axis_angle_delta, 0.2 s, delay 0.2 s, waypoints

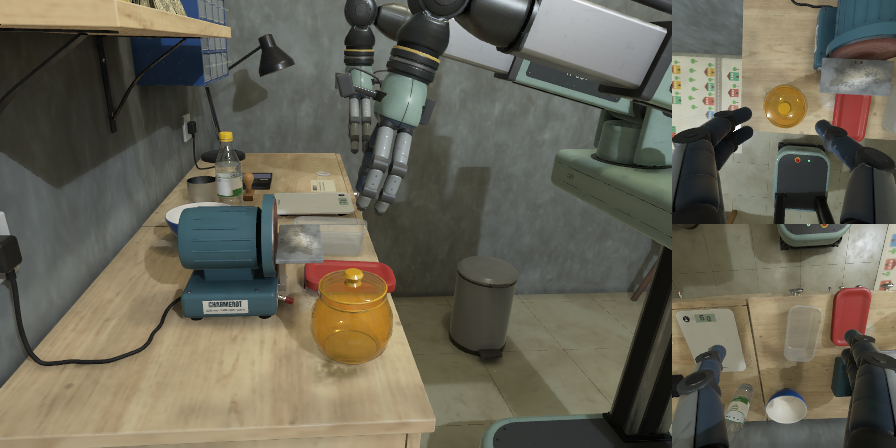R 632 -222 235, 0 0 -100, 0 100 0, 126, tips 0 -75 146, 12 74 147, -12 74 147. L 662 167 242, 30 5 -95, 1 -100 -5, 69, tips 0 44 145, 12 -43 147, -12 -43 146. Camera 748 724 418, -7 -93 -37, -100 7 2

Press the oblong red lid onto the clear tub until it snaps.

right position: 0.0 0.0 0.0
left position: -0.2 0.0 0.9; rotation: 0.15 0.99 0.00 0.2; gripper: 7.1; thumb: 0.0 0.1 0.0; index: 0.0 -0.1 0.0; middle: 0.0 -0.1 0.0
